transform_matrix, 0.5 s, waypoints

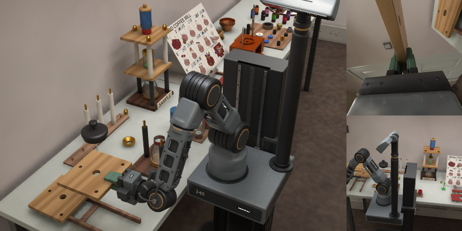R 432 -238 1066, 2 -100 -3, 0 3 -100, 14. Base. Camera 1192 471 2006, -70 -43 -57, -51 86 -3
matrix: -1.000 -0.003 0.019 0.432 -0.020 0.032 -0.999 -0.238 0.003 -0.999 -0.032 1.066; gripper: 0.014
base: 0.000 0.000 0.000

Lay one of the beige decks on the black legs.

matrix: -1.000 -0.001 0.020 0.430 -0.020 0.027 -0.999 -0.237 0.000 -1.000 -0.027 1.067; gripper: 0.000
base: -0.098 0.000 -0.001
